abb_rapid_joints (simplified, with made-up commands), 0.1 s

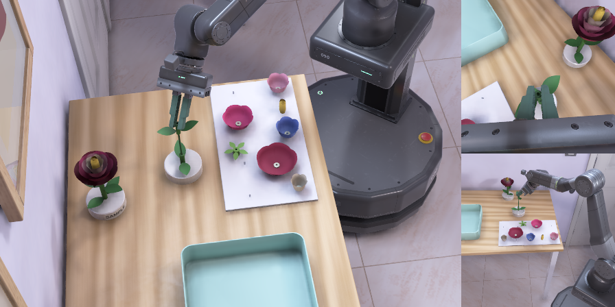R joints 12 41 63 23 42 144, 752 -145 174, 62 13 -77, 21 -98 0, 9. Torso joints 366. Camera 1585 596 1477, -50 -36 -79, -54 84 -4
MoveAbsJ [11.5,40.7,62.9,22.5,41.6,143.7], v10, fine, tool0;
g_MoveTo 9.2;
Set_torso [365.6];

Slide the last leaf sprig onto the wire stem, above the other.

MoveAbsJ [11.6,40.9,63.2,22.7,41.2,143.4], v20, fine, tool0;
g_MoveTo 7.5;
